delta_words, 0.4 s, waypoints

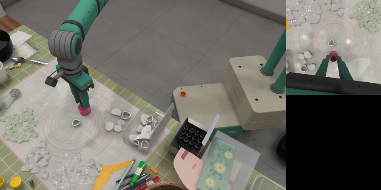R -219 735 534, -1 100 -1, -75 -1 66, 32. Camera 794, 0 79 61, 100 0 0

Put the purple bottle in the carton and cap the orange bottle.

R away 1 tipaway 1 ccw 3 tipright 1
